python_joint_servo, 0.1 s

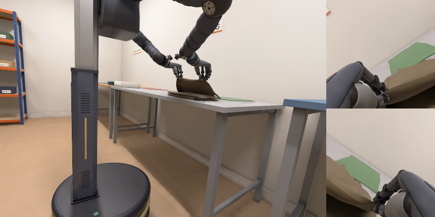R joints 50 53 -92 118 -22 -59 101, 525 -162 933, 48 11 -87, 87 7 49, 0, tips 13 36 125, 21 50 126, 5 52 126, -13 48 122, -28 49 109. L joints 70 24 -117 113 -8 -91 119, 508 48 935, 50 -3 -87, -87 -6 -50, 0, tips 18 -37 125, 22 -52 126, 5 -51 125, -13 -47 122, -27 -49 110. Torso joints 796. Base. Camera -166 -861 879, 51 85 -16, 86 -50 8
right.servo_j([0.867, 0.926, -1.609, 2.051, -0.382, -1.030, 1.767])
right.gripper.move(0.000)
right.move_thumb(0.013, 0.036, 0.125)
right.move_index(0.021, 0.050, 0.126)
right.move_middle(0.005, 0.052, 0.126)
right.move_ring(-0.013, 0.048, 0.122)
right.move_little(-0.028, 0.049, 0.109)
left.servo_j([1.214, 0.419, -2.045, 1.977, -0.140, -1.590, 2.077])
left.gripper.move(0.000)
left.move_thumb(0.018, -0.037, 0.125)
left.move_index(0.022, -0.052, 0.126)
left.move_middle(0.005, -0.051, 0.125)
left.move_ring(-0.013, -0.047, 0.122)
left.move_little(-0.027, -0.049, 0.110)
torso.move(0.796)
base.move(0.000, 0.000, 0.000)

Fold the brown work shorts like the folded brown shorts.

right.servo_j([0.983, 0.932, -1.606, 2.082, -0.173, -1.032, 1.666])
right.move_thumb(0.019, 0.068, 0.110)
right.move_index(0.019, 0.031, 0.116)
right.move_middle(0.005, 0.041, 0.120)
right.move_ring(-0.013, 0.047, 0.122)
left.servo_j([1.285, 0.454, -1.979, 2.015, -0.009, -1.537, 2.017])
left.move_thumb(0.019, -0.068, 0.110)
left.move_index(0.018, -0.030, 0.116)
left.move_middle(0.005, -0.043, 0.121)
torso.move(0.797)
